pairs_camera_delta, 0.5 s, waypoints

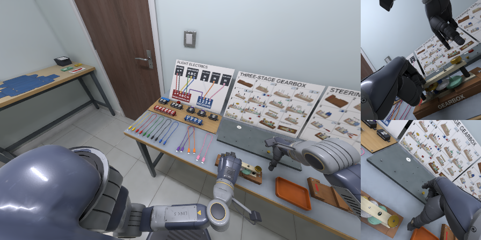R 379 151 511, 0 70 71, 36 -66 65, 69, tips 15 -11 124, 16 103 125, 6 44 78, -10 41 66, -22 39 59. L 232 177 534, 35 -3 94, -28 95 14, 0, tips 21 -44 80, 18 -46 124, 6 -43 74, -10 -40 66, -22 -38 60. Base. Camera 573, 0 -71 -70

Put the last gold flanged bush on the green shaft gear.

R: position x=+13 y=-3 z=+11 rotation rx=+0.0 ry=-2.2 rz=-2.8 grip=-13 thumb thumb_x=+0 thumb_y=+9 thumb_z=+0 index index_x=-1 index_y=-9 index_z=+1 middle middle_x=+0 middle_y=-2 middle_z=-3 ring ring_x=+0 ring_y=+0 ring_z=+0 little little_x=+0 little_y=+0 little_z=+0 | L: position x=+0 y=+5 z=+6 rotation rx=-0.5 ry=-0.6 rz=+0.5 thumb thumb_x=+1 thumb_y=-1 thumb_z=+1 index index_x=+3 index_y=+13 index_z=-6 middle middle_x=+0 middle_y=+0 middle_z=+1 ring ring_x=+0 ring_y=+0 ring_z=+0 little little_x=+0 little_y=+0 little_z=+1 | base forward=+0 left=+0 turn_left=+0.0
